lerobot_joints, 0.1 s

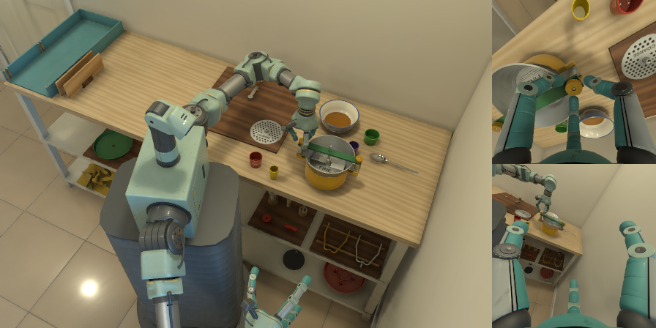R joints 23 61 30 108 -76 98 -148, 380 -344 397, 37 92 -10, 93 -37 -4, 142, tips 0 -82 147, 71 41 147, -71 41 147. L joints 83 65 -70 118 -134 131 166, 411 340 156, 0 0 -100, -94 33 0, 36, tips 0 26 147, 23 -13 147, -22 -13 147. Torso joints 352. Base. Camera 358 -790 1421, -9 62 -78, 99 12 -2
{"right_j1.pos": 22.6, "right_j2.pos": 61.1, "right_j3.pos": 30.1, "right_j4.pos": 107.7, "right_j5.pos": -76.2, "right_j6.pos": 97.9, "right_j7.pos": -147.8, "right_grip.pos": 100, "right_thumb_x.pos": 0.0, "right_thumb_y.pos": -81.8, "right_thumb_z.pos": 146.7, "right_index_x.pos": 70.7, "right_index_y.pos": 40.8, "right_index_z.pos": 146.7, "right_middle_x.pos": -70.7, "right_middle_y.pos": 40.8, "right_middle_z.pos": 146.7, "left_j1.pos": 83.2, "left_j2.pos": 65.0, "left_j3.pos": -69.8, "left_j4.pos": 117.5, "left_j5.pos": -133.5, "left_j6.pos": 130.8, "left_j7.pos": 165.5, "left_grip.pos": 25, "left_thumb_x.pos": 0.0, "left_thumb_y.pos": 25.7, "left_thumb_z.pos": 147.0, "left_index_x.pos": 22.7, "left_index_y.pos": -13.1, "left_index_z.pos": 147.1, "left_middle_x.pos": -22.5, "left_middle_y.pos": -13.5, "left_middle_z.pos": 146.5, "t1.pos": 352.2, "forward.pos": 0.0, "left.pos": 0.0, "turn_left.pos": 0.0}

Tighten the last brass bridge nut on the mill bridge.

{"right_j1.pos": 22.6, "right_j2.pos": 61.1, "right_j3.pos": 30.1, "right_j4.pos": 107.7, "right_j5.pos": -76.2, "right_j6.pos": 97.9, "right_j7.pos": -147.8, "right_grip.pos": 100, "right_thumb_x.pos": 0.0, "right_thumb_y.pos": -81.8, "right_thumb_z.pos": 146.7, "right_index_x.pos": 70.7, "right_index_y.pos": 40.8, "right_index_z.pos": 146.8, "right_middle_x.pos": -70.7, "right_middle_y.pos": 40.8, "right_middle_z.pos": 146.8, "left_j1.pos": 83.2, "left_j2.pos": 65.0, "left_j3.pos": -69.8, "left_j4.pos": 117.5, "left_j5.pos": -133.5, "left_j6.pos": 130.7, "left_j7.pos": 165.5, "left_grip.pos": 18, "left_thumb_x.pos": 0.0, "left_thumb_y.pos": 19.7, "left_thumb_z.pos": 146.0, "left_index_x.pos": 17.7, "left_index_y.pos": -10.1, "left_index_z.pos": 146.1, "left_middle_x.pos": -18.8, "left_middle_y.pos": -10.7, "left_middle_z.pos": 146.5, "t1.pos": 352.2, "forward.pos": 0.1, "left.pos": 0.0, "turn_left.pos": 0.0}
